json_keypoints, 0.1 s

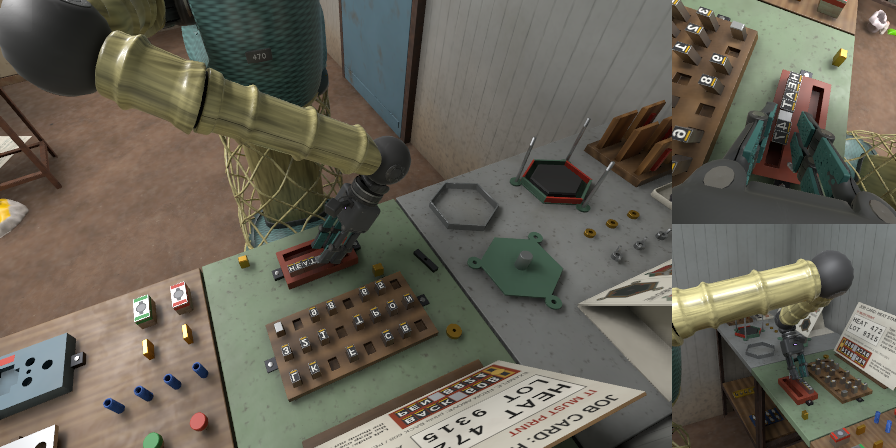R 625 61 911, 10 -55 -83, -98 -17 -1, 30. Base. Camera 1083 15 1529, -64 9 -76, 22 97 -6
{"arm": {"points": [612.7, 126.8, 1010.2, 649.6, 65.0, 911.0, 600.0, 56.3, 910.7]}, "base": [0.0, 0.0, 0.000]}

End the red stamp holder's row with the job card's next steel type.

{"arm": {"points": [612.8, 126.8, 1019.4, 649.8, 64.9, 920.3, 600.2, 56.2, 920.0]}}
